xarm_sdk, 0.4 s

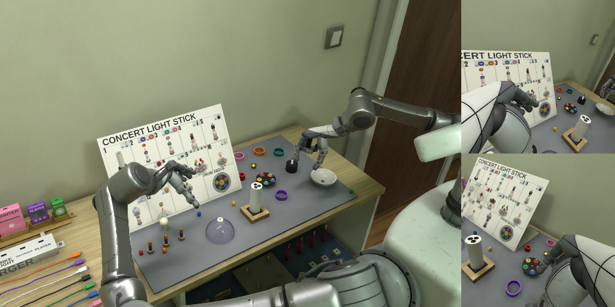R 585 -188 154, -7 34 -94, 98 19 0, 33, tips 13 17 134, 16 85 136, 7 47 80, -10 44 72. L 624 215 216, -29 -65 -71, -91 41 -1, 104, tips 9 10 133, 25 -112 135, 6 -113 135, -11 -113 131. Base. Camera -137 686 986, 64 -50 -59, -60 -80 3
right.set_servo_cartesian([584.5, -188.2, 153.6, -179.7, -20.2, 100.8])
right.set_gripper_position(269)
right.move_thumb(13.0, 16.8, 134.1)
right.move_index(16.0, 84.6, 135.7)
right.move_middle(7.0, 47.3, 80.1)
right.move_ring(-10.4, 43.7, 71.6)
left.set_servo_cartesian([624.4, 215.0, 216.0, -179.4, -45.0, -114.7])
left.set_gripper_position(850)
left.move_thumb(8.8, 10.0, 133.1)
left.move_index(24.9, -112.4, 134.9)
left.move_middle(6.5, -112.7, 135.3)
left.move_ring(-11.3, -113.3, 131.3)
base.move(0.0, 0.0, 0.0)

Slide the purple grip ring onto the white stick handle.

right.set_servo_cartesian([613.1, -175.5, 68.2, -179.9, -28.0, 104.8])
right.set_gripper_position(273)
right.move_thumb(13.2, 16.9, 134.2)
right.move_index(16.1, 85.0, 135.4)
right.move_middle(7.2, 47.3, 80.6)
right.move_ring(-10.9, 43.7, 71.5)
left.set_servo_cartesian([625.2, 214.9, 215.7, -179.6, -45.0, -114.7])
left.move_middle(6.5, -112.6, 135.3)
base.move(0.1, 0.0, 0.0)
